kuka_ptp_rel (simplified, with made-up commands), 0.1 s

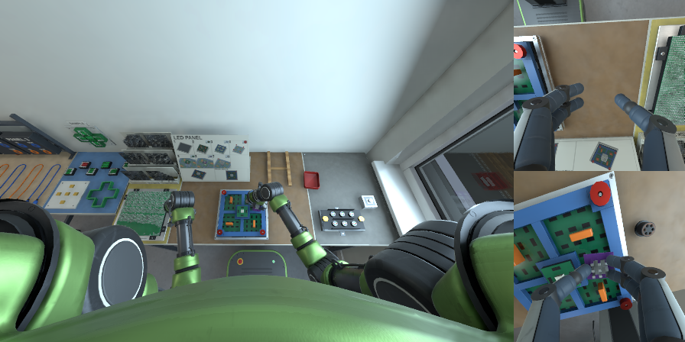R joints -28 -7 97 31 -68 123, 390 0 933, 0 -4 -100, -19 -98 4, 21, tips 0 -20 145, 12 18 146, -12 18 146. L joints 14 -20 116 -37 -80 -111, 333 352 977, 0 0 -100, 14 99 0, 44, tips 0 31 145, 12 -30 147, -12 -30 146. Torso joints 827. Base. Head 0 60. Camera 99 0 1815, 50 0 -87, 0 -100 0

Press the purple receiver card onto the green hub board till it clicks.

R: PTP_REL {A1 -1.97, A2 1.24, A3 -1.45, A4 0.04, A5 0.16, A6 -0.35}
R: GRIP(6.3)
L: GRIP(44.1)
